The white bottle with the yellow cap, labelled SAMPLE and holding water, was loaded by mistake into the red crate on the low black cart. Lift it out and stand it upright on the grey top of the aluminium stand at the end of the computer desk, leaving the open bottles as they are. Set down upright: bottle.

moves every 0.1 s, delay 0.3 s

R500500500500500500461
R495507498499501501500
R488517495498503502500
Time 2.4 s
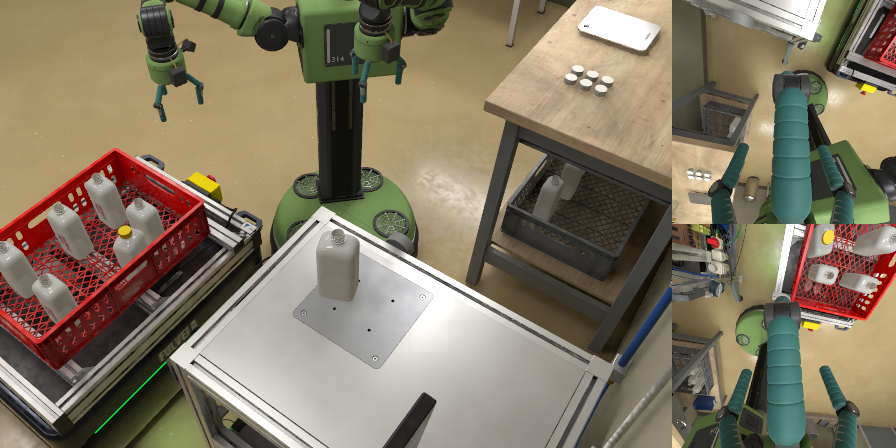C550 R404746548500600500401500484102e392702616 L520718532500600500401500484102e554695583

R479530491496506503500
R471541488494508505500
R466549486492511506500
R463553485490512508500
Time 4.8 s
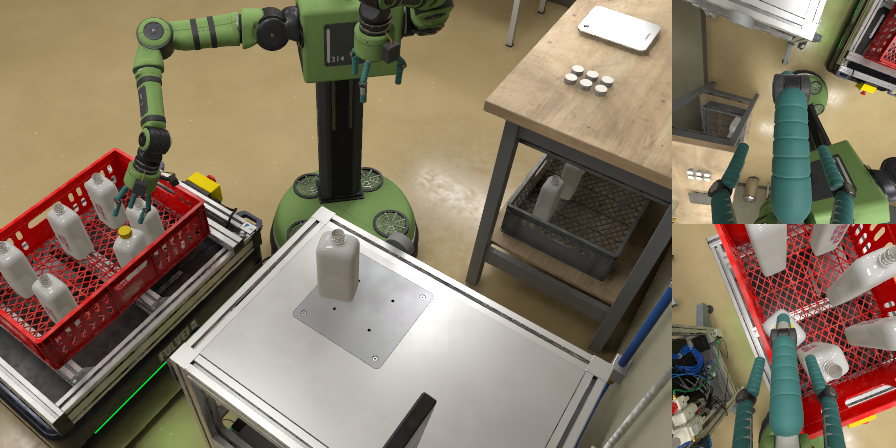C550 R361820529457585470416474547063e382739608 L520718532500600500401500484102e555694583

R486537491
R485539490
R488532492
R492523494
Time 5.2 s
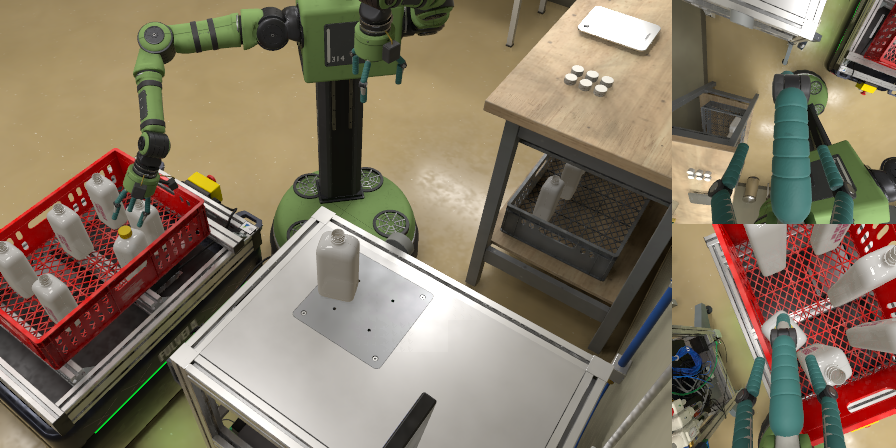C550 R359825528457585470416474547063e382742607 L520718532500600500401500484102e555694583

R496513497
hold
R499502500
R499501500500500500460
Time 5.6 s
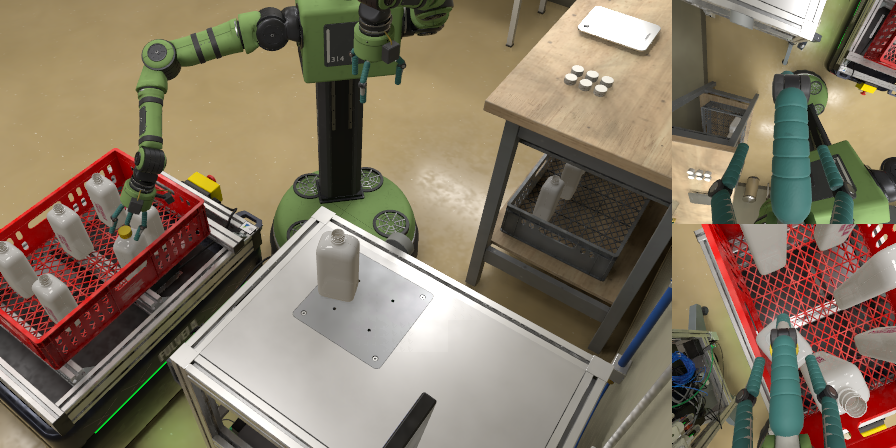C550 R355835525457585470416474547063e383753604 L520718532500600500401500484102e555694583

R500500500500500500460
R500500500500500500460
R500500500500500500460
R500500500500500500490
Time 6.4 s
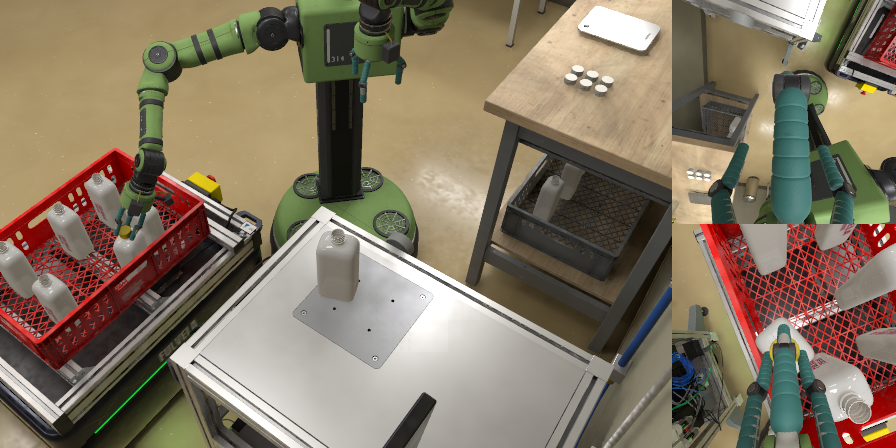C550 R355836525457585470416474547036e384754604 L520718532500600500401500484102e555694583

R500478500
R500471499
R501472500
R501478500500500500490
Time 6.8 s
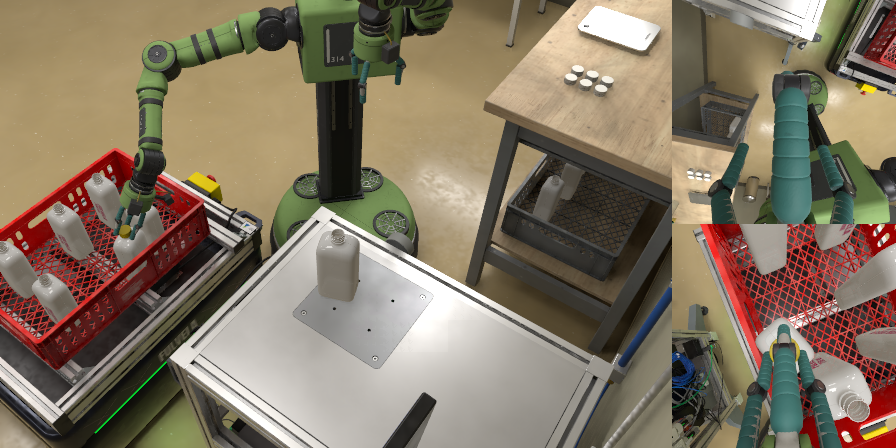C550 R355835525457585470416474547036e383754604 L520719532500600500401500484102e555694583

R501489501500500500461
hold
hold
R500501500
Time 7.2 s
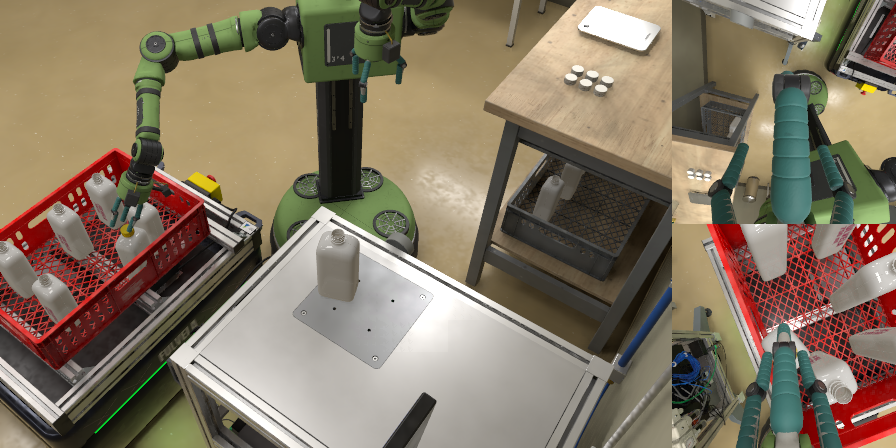C550 R355826525456585470416474547038e382748605 L520718532500600500401500484102e555694583

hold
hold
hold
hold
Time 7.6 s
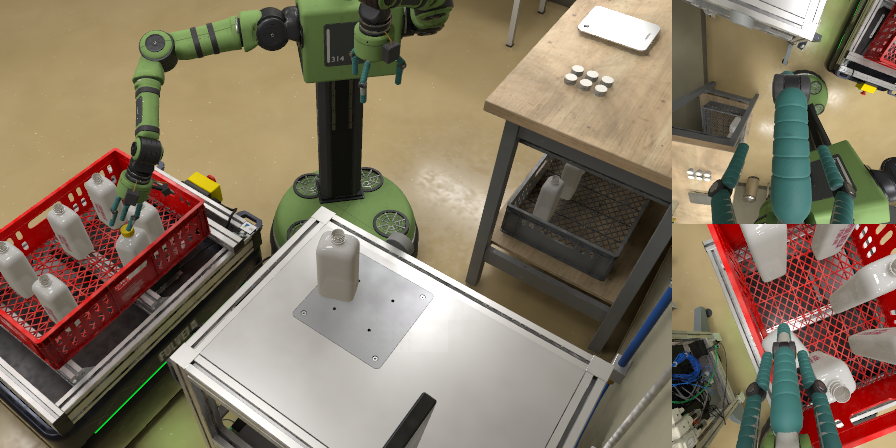C550 R355826525456585470416474547038e382747606 L520718532500600500401500484102e555694583

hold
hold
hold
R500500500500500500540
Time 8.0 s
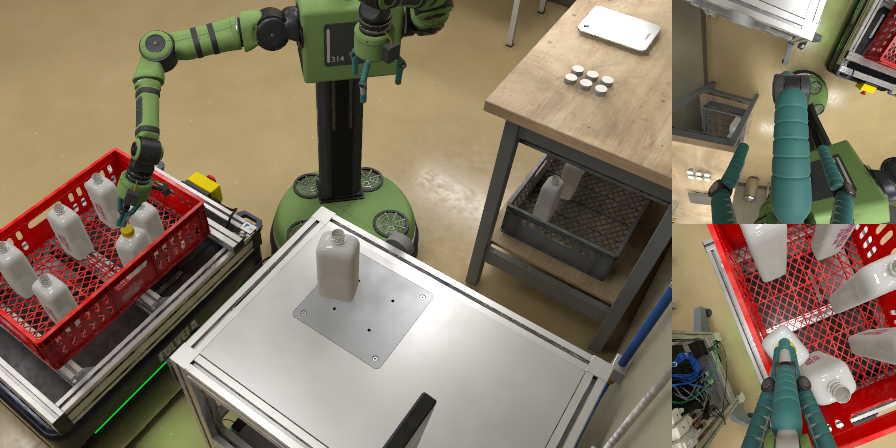C550 R355826525456585470416474547002e382747606 L520718532500600500401500484102e555694583

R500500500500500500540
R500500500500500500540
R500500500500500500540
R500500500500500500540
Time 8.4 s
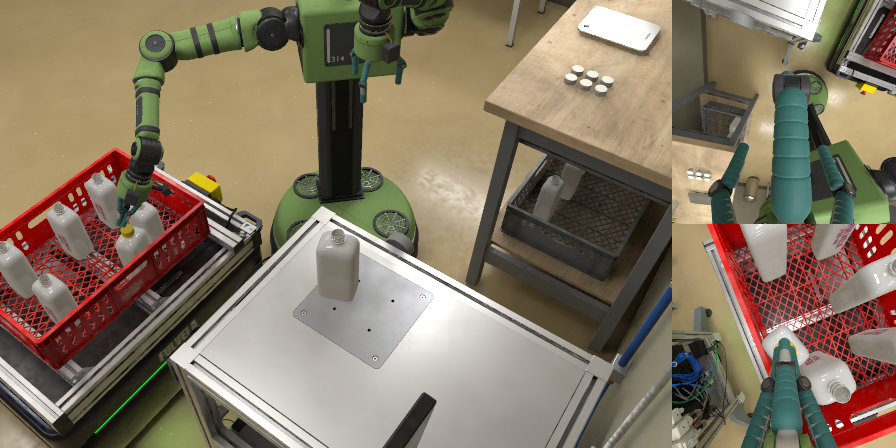C550 R355826525456585470416474547002e382747606 L520718532500600500401500484102e555694583

R500500500500500500540
R500500500500500500533
hold
hold
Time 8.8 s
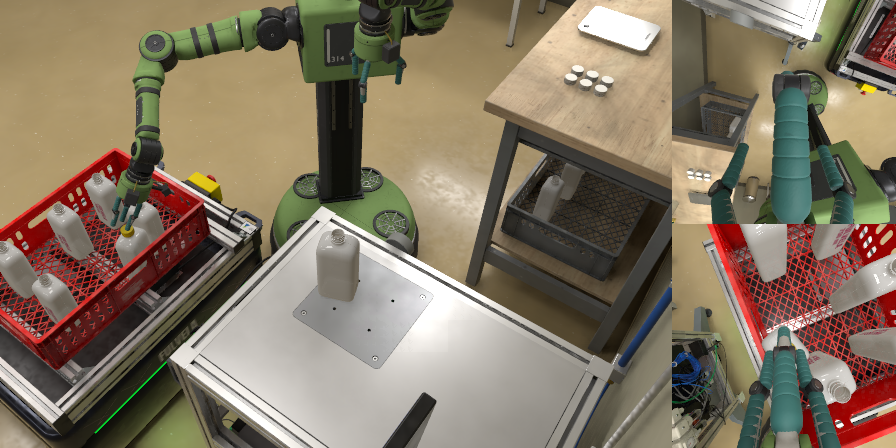C550 R355826525456585470416474547044e382747606 L520718532500600500401500484102e555694583

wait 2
R501506501500500501500
R502515502499500502500
R503523503498500503500
R503526503498500503500
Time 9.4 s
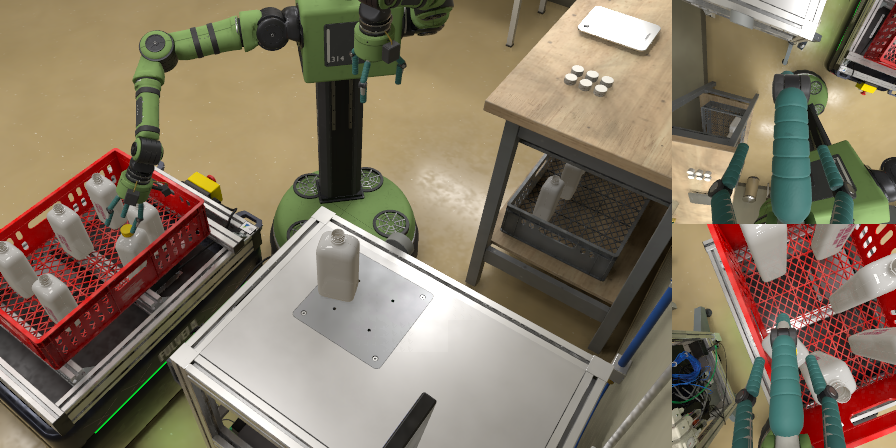C550 R355826525456585470416474547063e382747606 L520718532500600500401500484102e555694583

R503522503498500503500
R503517502
R502510502
R501505501
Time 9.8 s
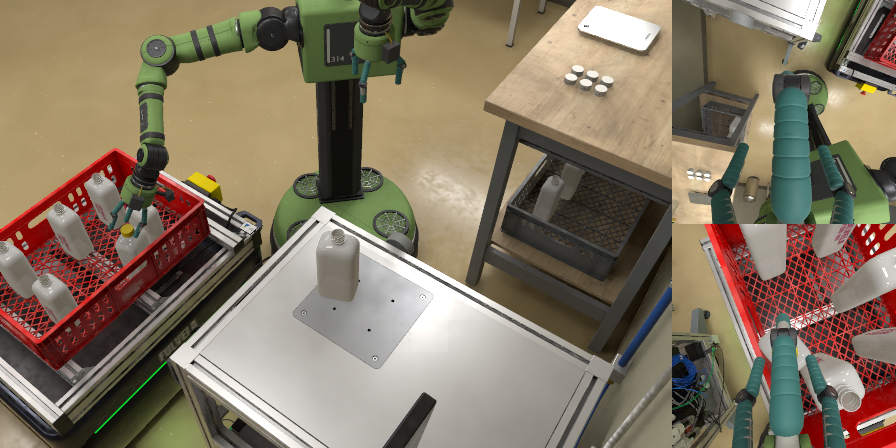C550 R356832526454583468417472548063e383750605 L520718532500600500401500484102e555694583

hold
R500501500500500500460
R500501500500500500460
R500500500500500500460
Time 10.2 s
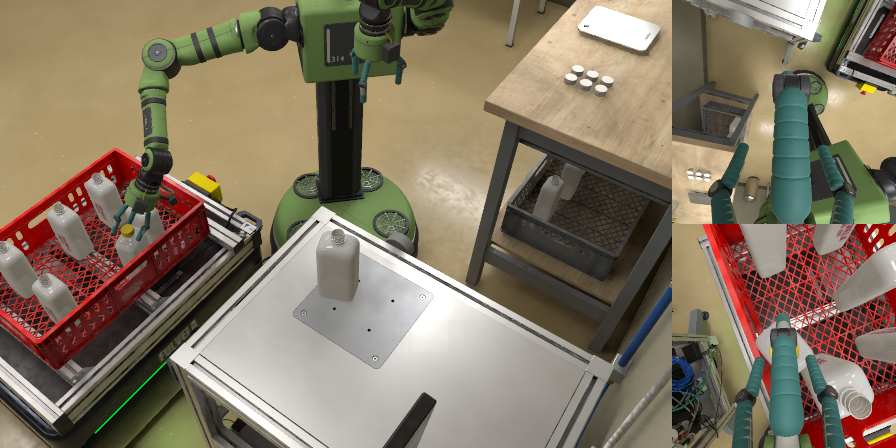C550 R356836526453582467417471548063e383753605 L520718532500600500401500484102e555694583

R500500500500500500460
R500500500500500500490
R500497500500500500490
R500493500500500500490
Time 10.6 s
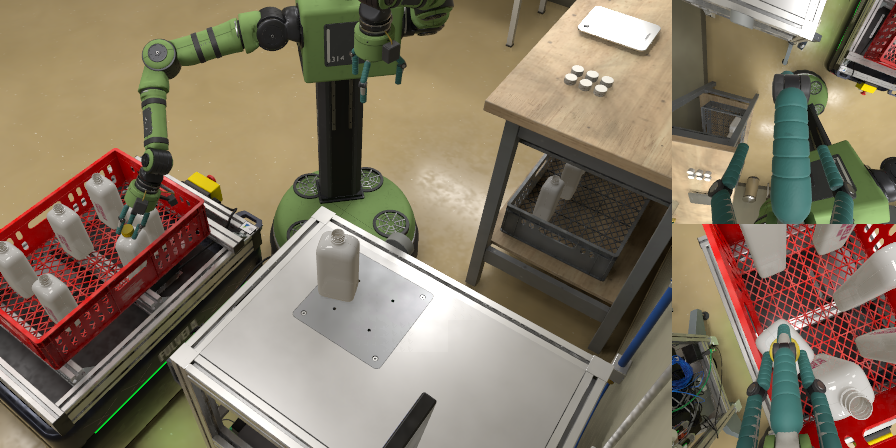C550 R356836527453582467417471548036e383753605 L520718532500600500401500484102e555694583

R500485500
R500476500
R500471499
R500472500
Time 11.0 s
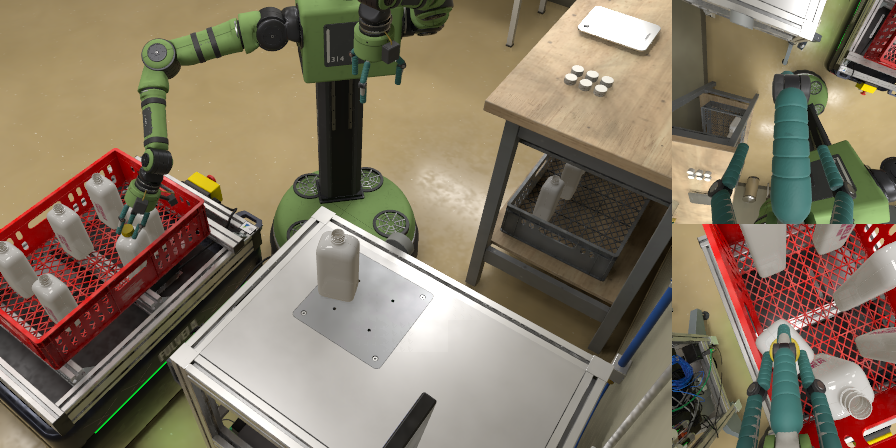C550 R356836527453582468417471548036e383752605 L520718532500600500401500484102e555694583

R501480500
hold
hold
hold
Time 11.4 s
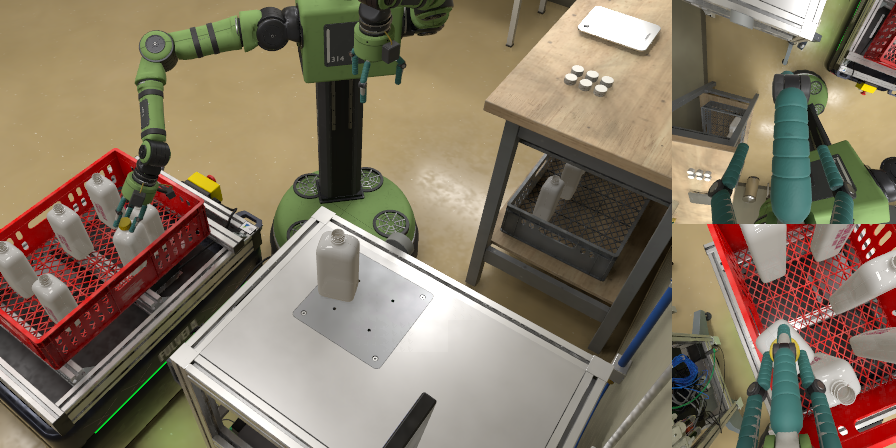C550 R356828526453582467417471548036e382747606 L520718532500600500401500484102e555694583

hold
hold
hold
R500498500
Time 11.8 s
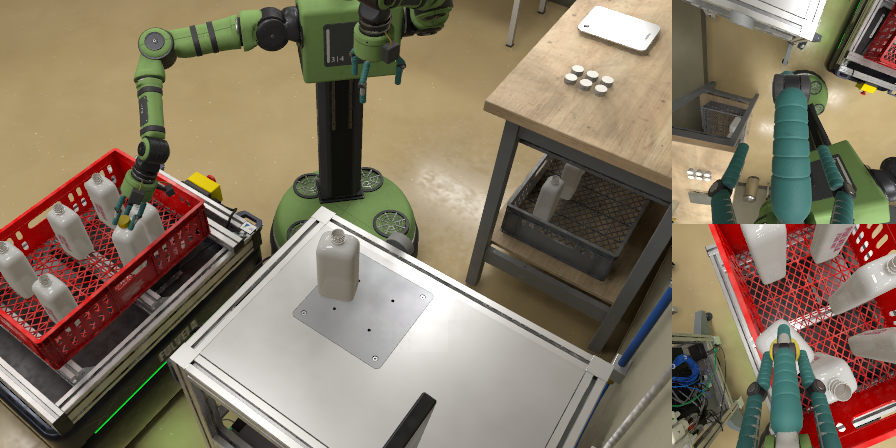C550 R356826526453582467417471548036e382745606 L520718532500600500401500484102e555694583

hold
hold
hold
hold
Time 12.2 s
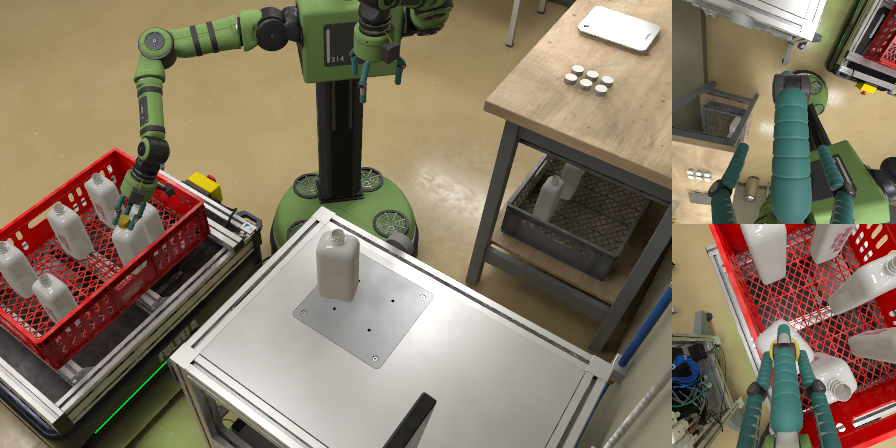C550 R356826526453582467417471548036e382745606 L520718532500600500401500484102e555694583

hold
hold
hold
hold
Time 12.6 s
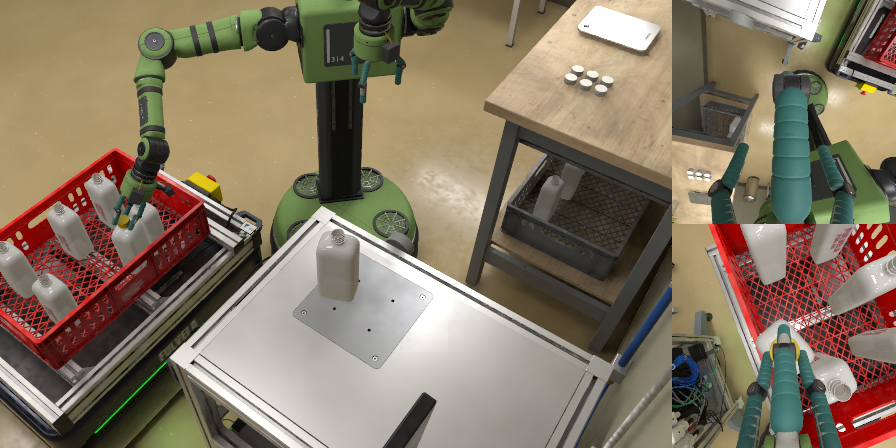C550 R356826526453582467417471548036e382745606 L520718532500600500401500484102e555694583

hold
hold
R501483501e498495506 Le500499500
R501467501e497490510
R500445501e496485517
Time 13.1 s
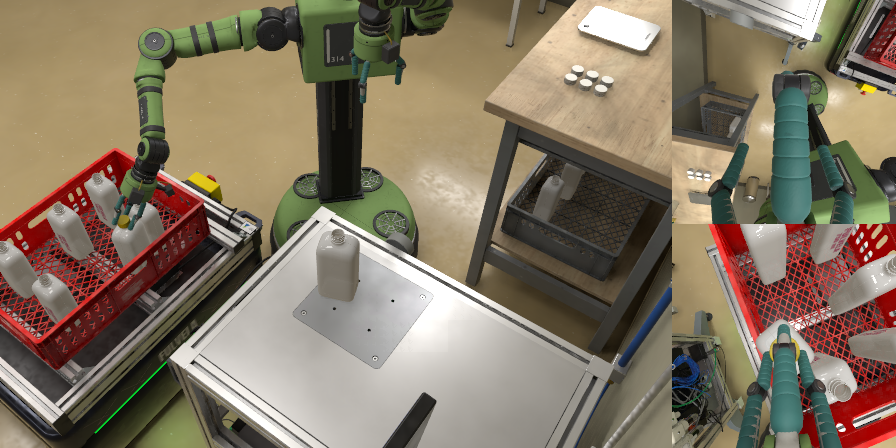C550 R356826526453582467417471548036e382745606 L520718532500600500401500484102e555694583

R500426502e494482523
R503414502e494484524
R508411501500499499500
R517419497500496499500
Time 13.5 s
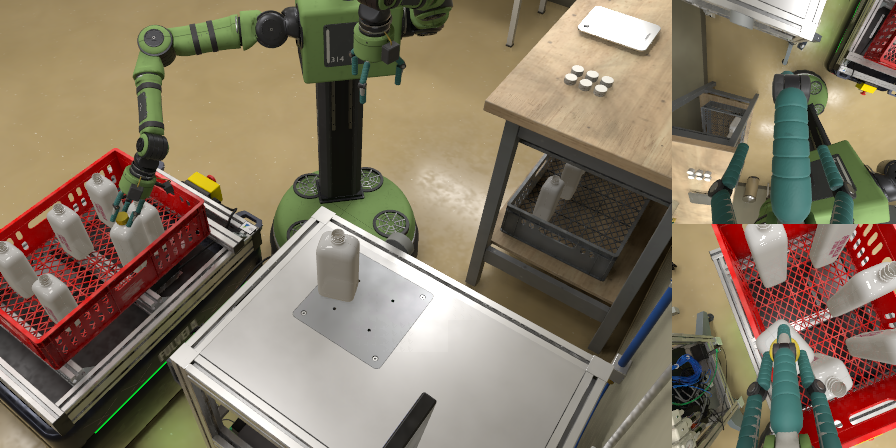C550 R356820526452582467417471548036e382744607 L520719532500600500401500484102e554694583

R526428492500491500500
R536435487500487500500
R545439484499485500500
R552445482499483500500
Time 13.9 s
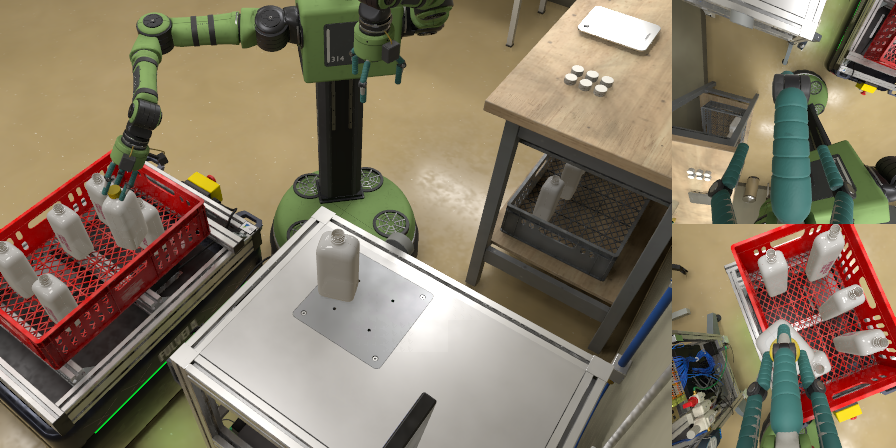C550 R359794526454582467416471546036e380739614 L520718532500600500401500484102e554694583

R557450481499481500500
R560456480500480501500
R562460479500479500500
R564463478500478500500
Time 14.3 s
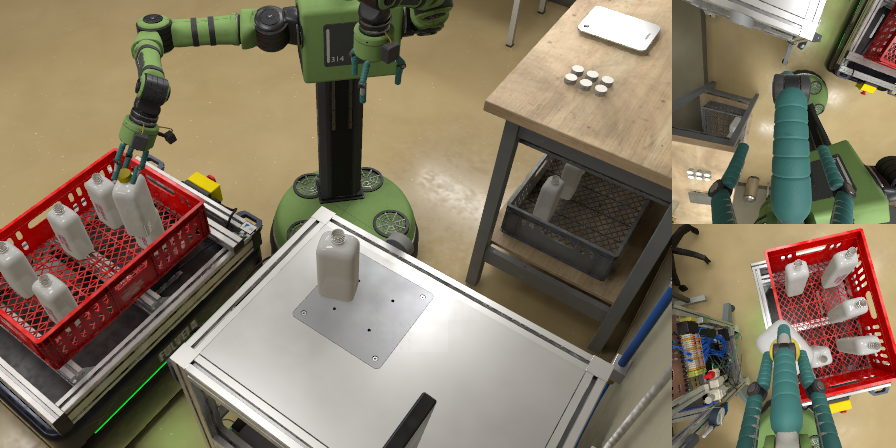C550 R373776521460582459410472532036e381739613 L520718532500600500401500484102e554694583

R566466478499478500500
R567468479499477500500
R568470479499477500500e517501460
R568471479500476500500e520498460
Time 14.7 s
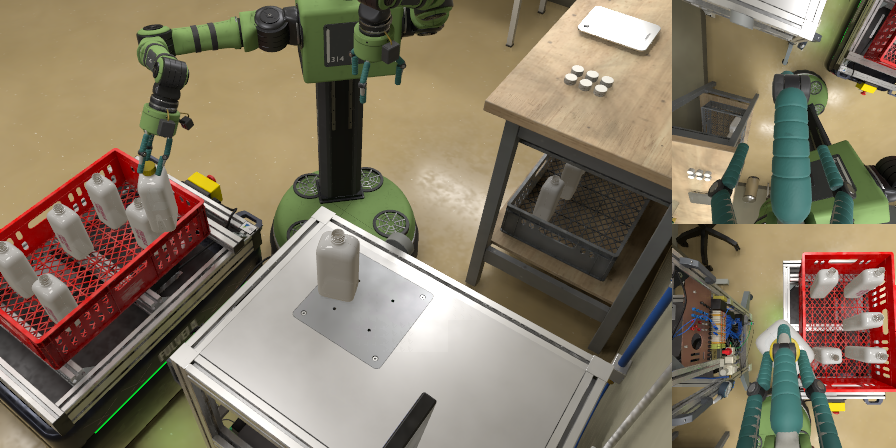C550 R392763514470582452405471510036e383740604 L520718532500600500401500484102e554694583

R568472478500476500500
R568472478500476500500
R568472478499476500500
R569474479499476500500
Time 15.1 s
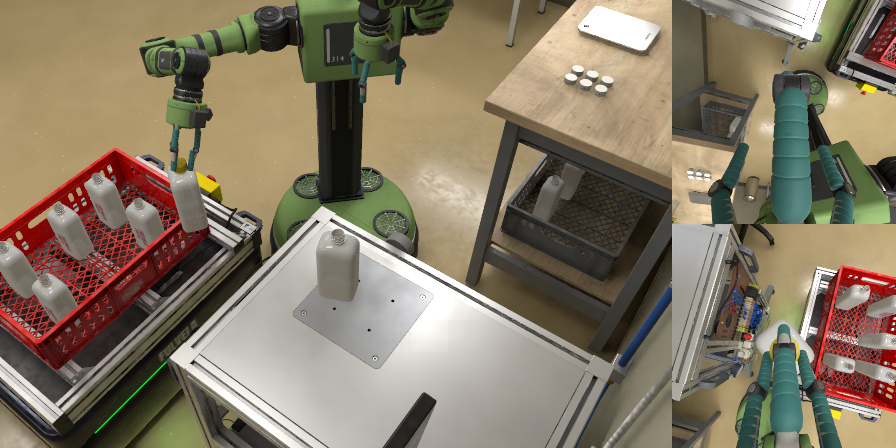C550 R413754508483582445405471486036e387741591 L520718532500600500401500484102e555694583

R570476479499477500500
R571479479499478500500
R571483479499478500500e539489464
R571490479500479500500e539491468
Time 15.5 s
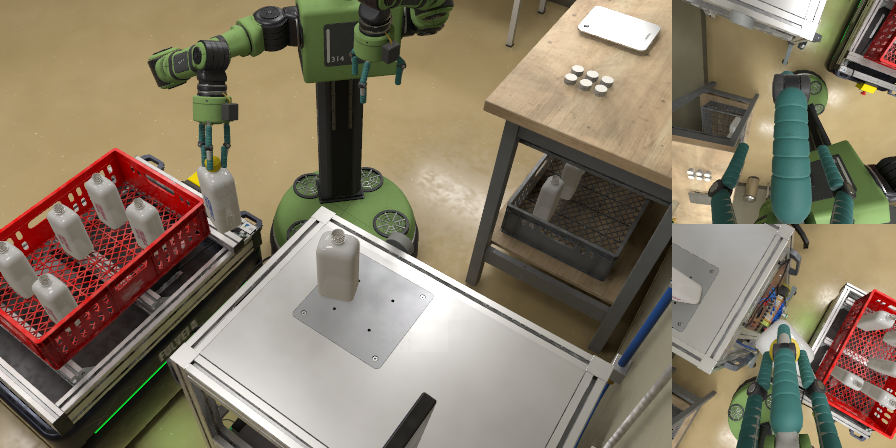C550 R435746500498582443412471462036e396739577 L520718532500600500401500484102e555694583

R572495479500480500500e541493470
R572499478499481499500e542495472
R572502479499482499500e544496474
R569503479499484500500
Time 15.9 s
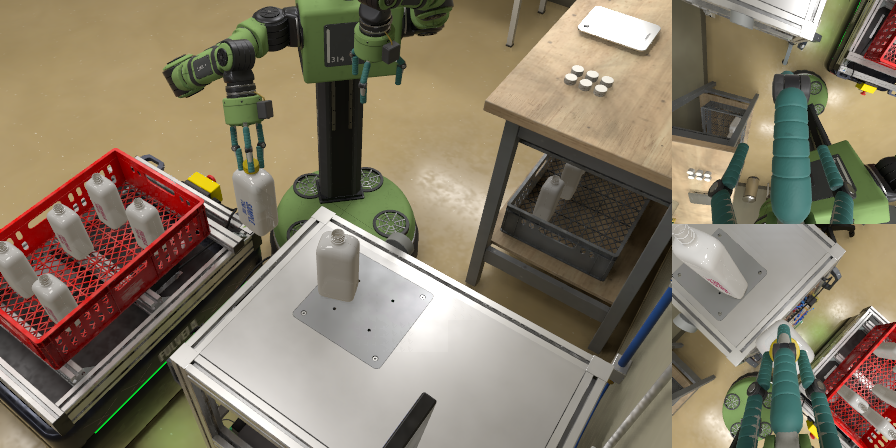C550 R457742493511582444424471442036e408737565 L520718532500600500401500484102e554694583

R564504481499487500500
R557505483499491500500
R548508486
R536513490
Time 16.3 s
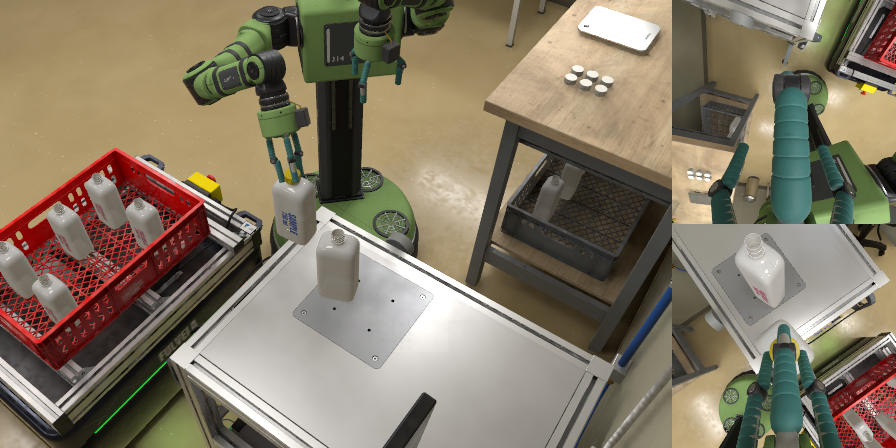C550 R479743486522582448436472428036e422735557 L520718532500600500401500484102e555694583

R524517493
R513518496
R505515499
R501510500
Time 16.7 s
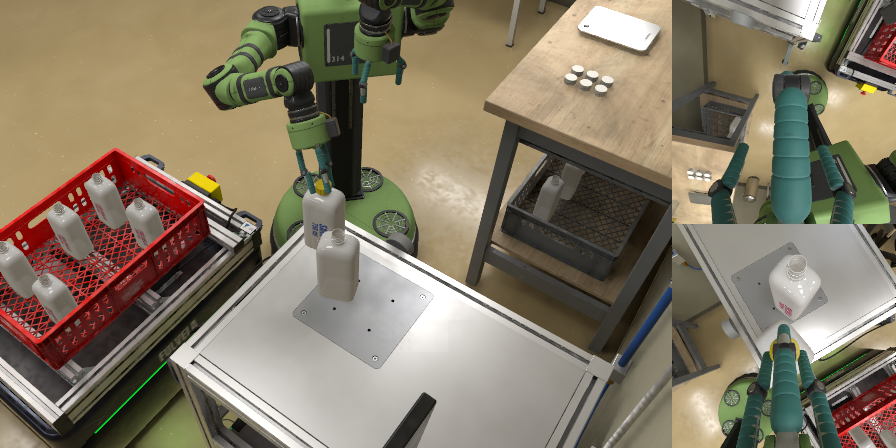C550 R495746482525582449441471425036e435734552 L520718532500600500401500484102e555694583

hold
R500502501
hold
hold
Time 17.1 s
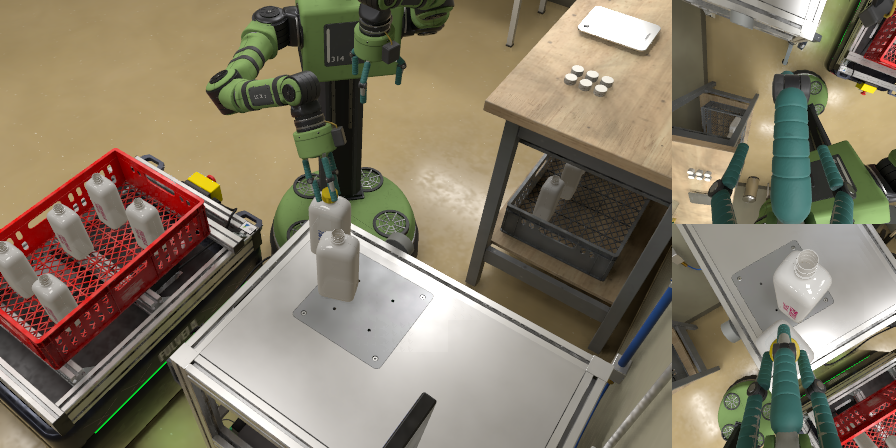C550 R497750481525582448440471425036e436737551 L520718532500600500401500484102e555694583

R500502500501500500523
R500501500501500500527
hold
hold
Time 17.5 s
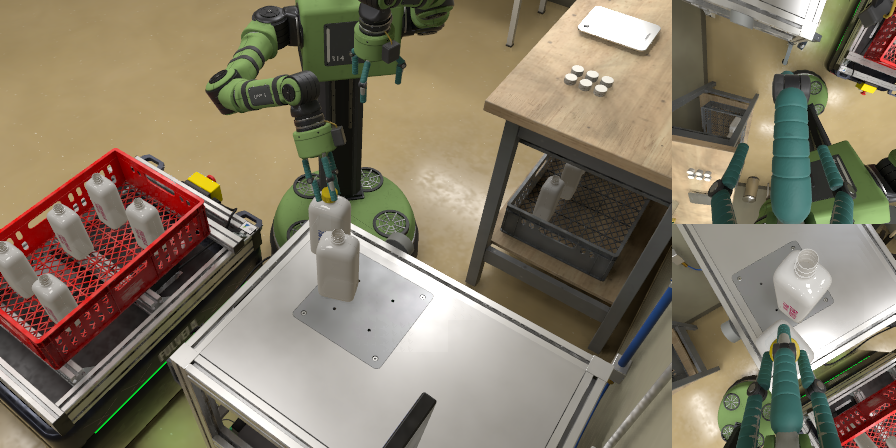C550 R497751481525582448440471425036e436738551 L520718532500600500401500484102e555694583

hold
R500498500
R498492504
R496484508
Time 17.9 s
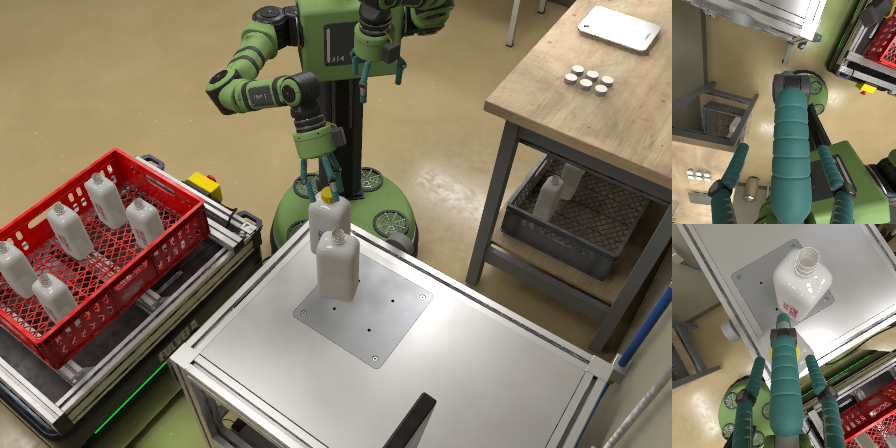C550 R497751481525582449440472425063e436738551 L520718532500600500401500484102e555694583

R494474513
R492467517
R490461520
R489458522
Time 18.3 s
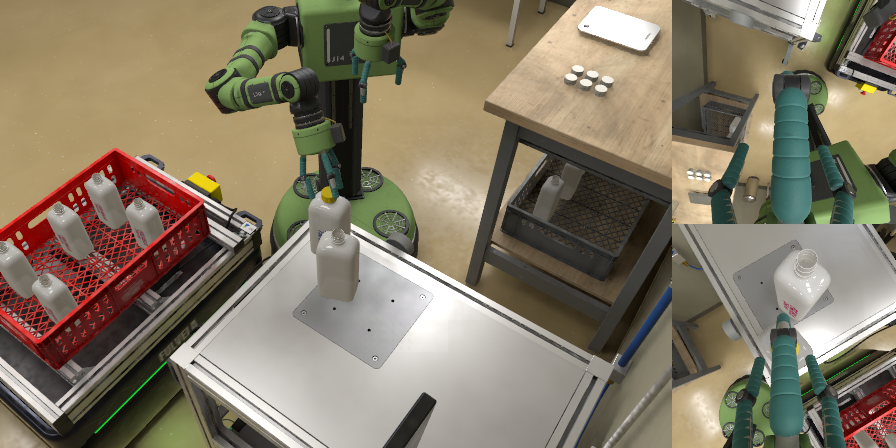C550 R496748482525582449440472425063e436737551 L520718532500600500401500484102e555694583

R489461520
R491467517500500500539
R494477513
R496484509
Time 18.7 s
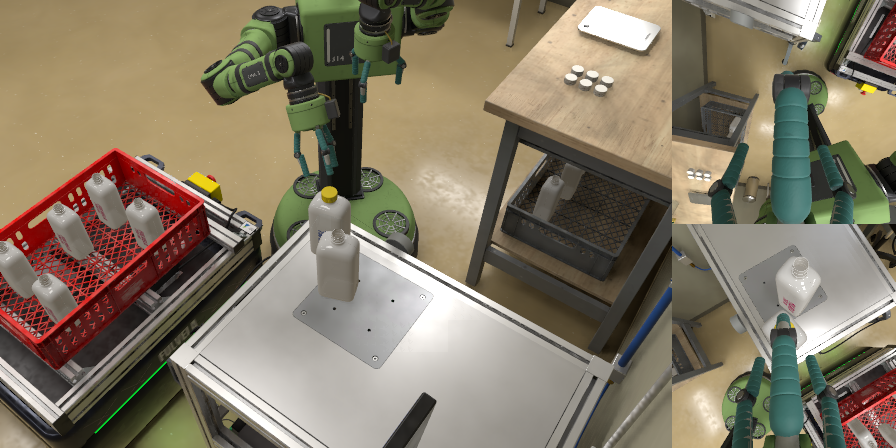C550 R493736489525582449440471425063e434732552 L520718532500600500401500484102e555694583

R498490505
hold
hold
hold
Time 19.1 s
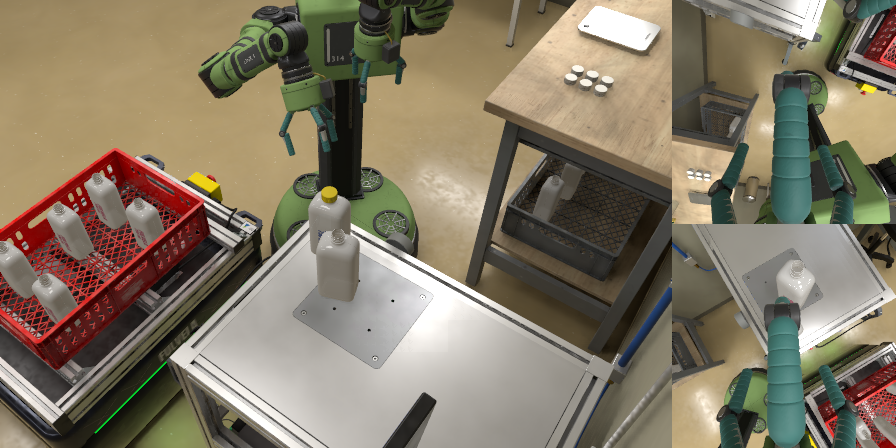C550 R491728493525582448440471425102e433727554 L520718532500600500401500484102e555694583

hold
hold
hold
hold
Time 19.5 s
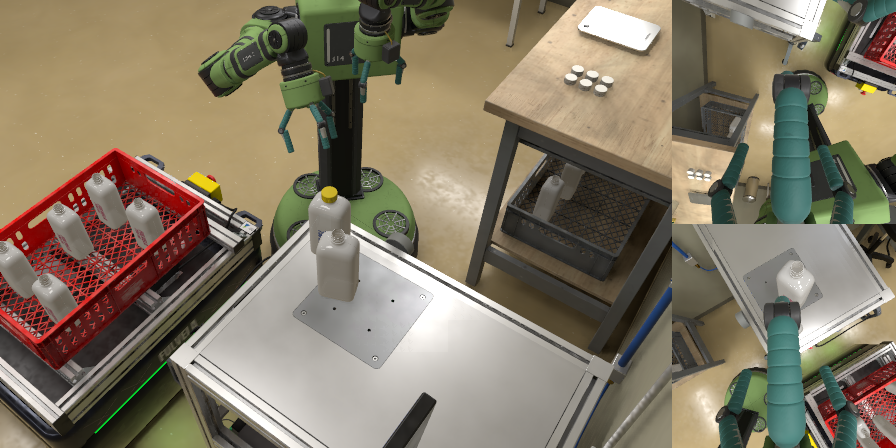C550 R491728493525582449440471425102e433726554 L520718532500600500401500484102e555694583

hold
hold
hold
hold
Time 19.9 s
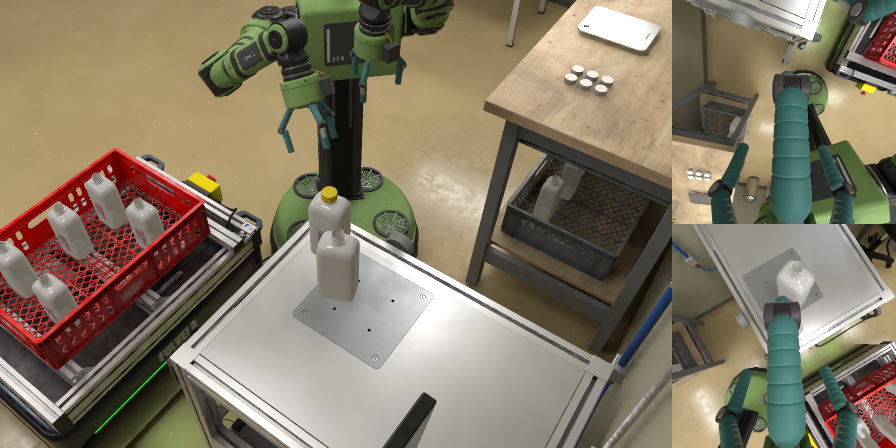C550 R491728493525582449440471425102e433726554 L520718532500600500401500484102e555694583

hold
hold
hold
hold
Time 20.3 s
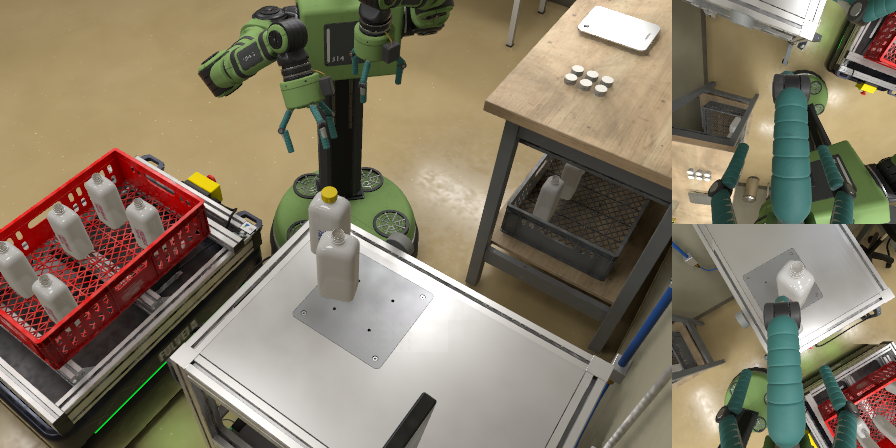C550 R491728493525582449440471425102e433726554 L520718532500600500401500484102e555694583

done
